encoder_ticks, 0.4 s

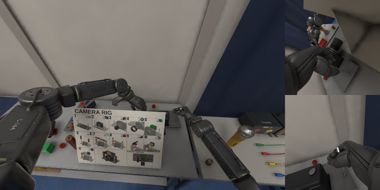R joints 15 30 -28 94 26 -28 74, 591 -140 903, 37 75 -55, 91 -41 4, 0, tips 13 35 104, 20 42 106, 5 40 105, -9 35 50, -18 34 46. L joints 78 33 -97 76 117 -53 -76, 544 78 928, 11 -2 -99, 22 98 1, 24, tips 13 -21 105, 18 -57 106, 4 -58 105, -11 -58 102, -23 -60 92. Torso joints 792. Base. Camera 137 8 1465, 71 8 -70, 11 -99 0
2216,2392,1728,3119,2347,1732,2894,0,13,35,104,20,42,106,5,40,105,-9,35,50,-18,34,46,2933,2419,942,2915,3384,1444,1188,24,13,-21,105,18,-57,106,4,-58,105,-11,-58,102,-23,-60,92,792,0,0,2048

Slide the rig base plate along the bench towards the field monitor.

2212,2385,1732,3121,2337,1732,2896,0,13,38,103,20,39,104,5,37,104,-9,34,51,-17,34,47,2932,2421,942,2918,3385,1442,1188,10,13,-29,105,18,-50,106,4,-52,105,-11,-51,102,-23,-54,92,792,0,0,2048
